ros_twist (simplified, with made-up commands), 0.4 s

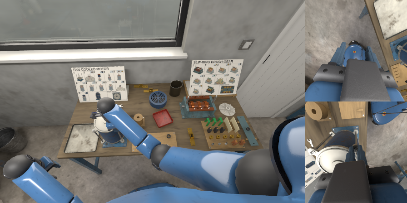R 475 110 257, 0 1 -100, -100 7 0, 12. L 333 443 224, 13 12 -98, 67 -75 0, 58. Base. Head -13 53. Camera 103 -16 953, 59 -13 -80, -22 -98 0

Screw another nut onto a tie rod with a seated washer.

right_twist: {linear: {x: 0.000, y: -0.001, z: -0.001}, angular: {x: -0.01, y: 0.01, z: -1.39}}
right_gripper: {position: 0.027}
left_twist: {linear: {x: 0.000, y: 0.000, z: 0.000}, angular: {x: 0.00, y: 0.00, z: 0.00}}
left_gripper: {position: 0.058}
cmd_vel: {linear: {x: 0.000, y: 0.000}, angular: {z: 0.000}}
head: {pan: 0.00, tilt: 0.00}
